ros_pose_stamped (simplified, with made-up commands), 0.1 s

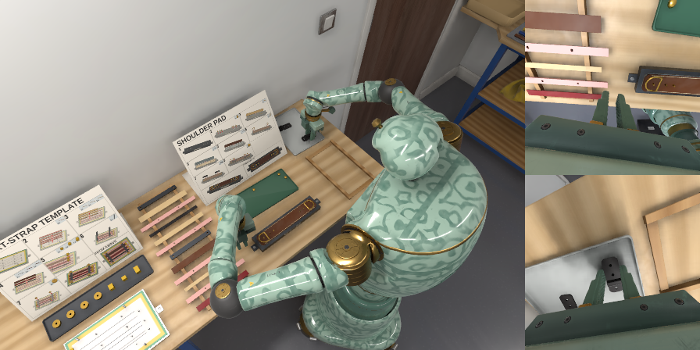R 546 -286 23, 0 0 -100, -95 32 0, 26. L 393 308 99, -17 6 -98, -34 -94 1, 14. Base. Camera -10 605 1277, 38 -40 -84, -75 -67 -3
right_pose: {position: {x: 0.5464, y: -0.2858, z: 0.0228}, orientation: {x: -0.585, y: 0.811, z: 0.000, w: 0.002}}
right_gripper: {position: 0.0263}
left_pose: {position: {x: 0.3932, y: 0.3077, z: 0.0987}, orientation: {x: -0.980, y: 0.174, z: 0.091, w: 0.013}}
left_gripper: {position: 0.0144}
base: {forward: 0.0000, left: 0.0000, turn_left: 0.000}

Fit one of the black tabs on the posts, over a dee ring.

right_pose: {position: {x: 0.5455, y: -0.2854, z: 0.0433}, orientation: {x: -0.574, y: 0.819, z: 0.000, w: 0.002}}
right_gripper: {position: 0.0000}
left_pose: {position: {x: 0.3928, y: 0.3077, z: 0.0989}, orientation: {x: -0.980, y: 0.174, z: 0.091, w: 0.013}}
base: {forward: 0.0000, left: -0.0001, turn_left: 0.000}
